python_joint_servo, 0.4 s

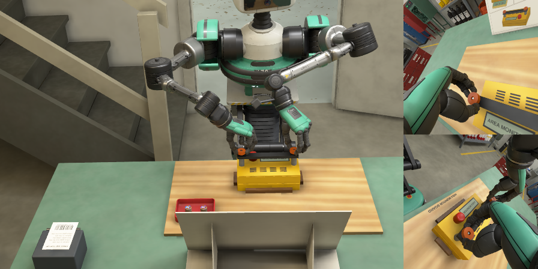R joints 100 34 -87 73 125 -81 -70, 537 -83 133, 1 1 -100, -29 96 1, 18, tips 14 29 124, 24 61 126, 6 62 125, -10 43 56, -22 41 51. L joints 123 23 -113 98 79 -91 117, 536 85 134, 0 0 -100, -71 -70 0, 18, tips 15 -30 124, 24 -63 124, 6 -63 125, -10 -43 56, -22 -42 51. Torso joints 233. Base. Camera 2077 -64 1151, -85 -8 -53, -6 100 -6
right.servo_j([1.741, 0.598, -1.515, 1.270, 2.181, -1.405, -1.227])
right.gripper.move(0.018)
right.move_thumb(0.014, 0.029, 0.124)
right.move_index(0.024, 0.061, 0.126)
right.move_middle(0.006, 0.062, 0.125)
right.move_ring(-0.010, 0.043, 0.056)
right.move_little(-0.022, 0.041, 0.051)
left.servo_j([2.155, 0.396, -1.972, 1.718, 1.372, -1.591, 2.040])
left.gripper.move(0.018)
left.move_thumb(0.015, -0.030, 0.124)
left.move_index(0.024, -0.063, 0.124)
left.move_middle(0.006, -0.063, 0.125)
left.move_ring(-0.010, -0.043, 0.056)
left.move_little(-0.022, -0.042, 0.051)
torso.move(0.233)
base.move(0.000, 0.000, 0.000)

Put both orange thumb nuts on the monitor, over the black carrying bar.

right.servo_j([1.915, 0.838, -1.728, 1.730, 1.812, -0.890, -0.172])
right.gripper.move(0.003)
right.move_thumb(0.018, 0.057, 0.113)
right.move_index(0.021, 0.044, 0.120)
right.move_middle(0.006, 0.050, 0.120)
right.move_ring(-0.010, 0.042, 0.056)
right.move_little(-0.021, 0.041, 0.052)
left.servo_j([2.170, 0.695, -1.980, 1.922, 1.239, -1.094, 1.263])
left.gripper.move(0.003)
left.move_thumb(0.018, -0.058, 0.113)
left.move_index(0.022, -0.052, 0.121)
left.move_middle(0.006, -0.051, 0.120)
